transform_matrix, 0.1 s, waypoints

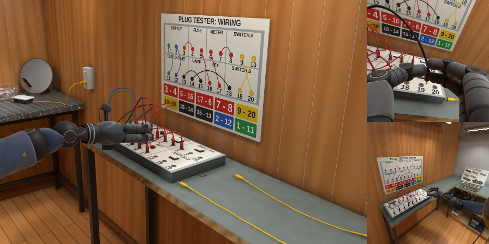R 713 -100 154, 98 10 -14, 13 -97 20, 0, tips 0 -13 159, 15 7 158, -15 13 161. Base. Camera 243 -1148 546, 47 83 -30, 87 -49 1
matrix: 0.120 0.131 0.984 0.713 0.217 -0.971 0.103 -0.100 0.969 0.201 -0.145 0.154; gripper: 0.000; thumb: 0.000 -0.013 0.159; index: 0.015 0.007 0.158; middle: -0.015 0.013 0.161
base: 0.000 0.000 0.000

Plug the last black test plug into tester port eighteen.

matrix: 0.081 0.442 0.894 0.717 0.160 -0.891 0.426 -0.093 0.984 0.108 -0.142 0.131; thumb: 0.000 -0.007 0.155; index: 0.015 0.005 0.157; middle: -0.015 0.005 0.158
base: 0.000 0.000 -0.001
